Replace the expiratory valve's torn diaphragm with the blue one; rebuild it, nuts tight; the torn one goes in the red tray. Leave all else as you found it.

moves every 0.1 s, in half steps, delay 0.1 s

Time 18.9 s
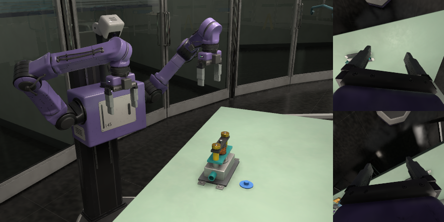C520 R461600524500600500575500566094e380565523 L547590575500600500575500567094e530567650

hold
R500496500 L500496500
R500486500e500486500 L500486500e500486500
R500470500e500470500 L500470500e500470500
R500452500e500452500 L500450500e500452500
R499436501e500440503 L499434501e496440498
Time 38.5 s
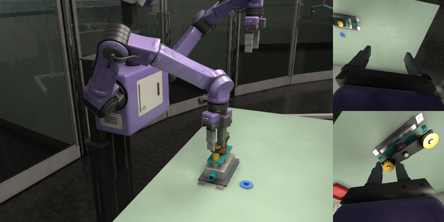C520 R542622487500600500584500554037e467532476 L590556575500600500548500588094e548533641

R499500499499664499500
R499500499500664500500
R501500499500658500500e517474585
R501498499500618500500
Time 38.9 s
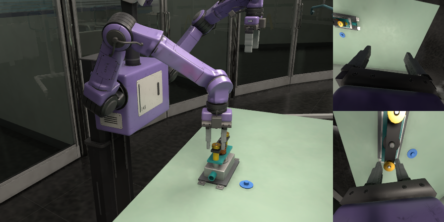C520 R542622487500600500596500473037e469525488 L590556575500600500548500588094e548533641

R501498499500564500486
R500498500500486500500
R497500500500420500500
R497500500500372500500e484520427
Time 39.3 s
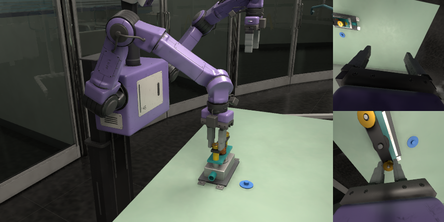C520 R542622487500600500583500444027e471523495 L590556575500600500548500588094e548533641

R497500500500348500500
R497500500500338500500e482538407
R499500501500336500500
R499500501500334500500e484552410
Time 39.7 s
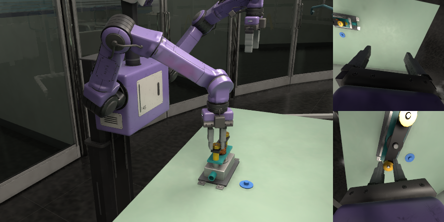C520 R542622487500600500599500515027e469526485 L590556575500600500548500588094e548533641

R499500501500334500500
R499500501501334501500
R499500501501334501500e491560426
R499500501501334501500
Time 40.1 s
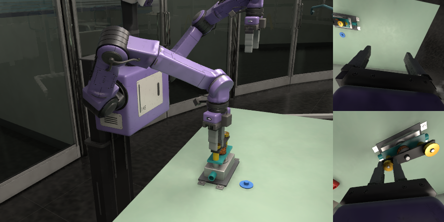C520 R542622487500600499556501583027e466533473 L590556575500600500548500588094e548533641

R499500501501334501500
R499500501501334499500e495564442
R499498501503336500500
R499498501503336500500e497564450
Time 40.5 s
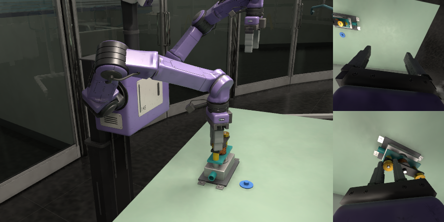C520 R542622487500600499475501597027e466542464 L590556575500600500548500588094e548533641

R499498501501336501500
R499498501500334500500
R499498501500334500500e502558468
R499498501500336500500
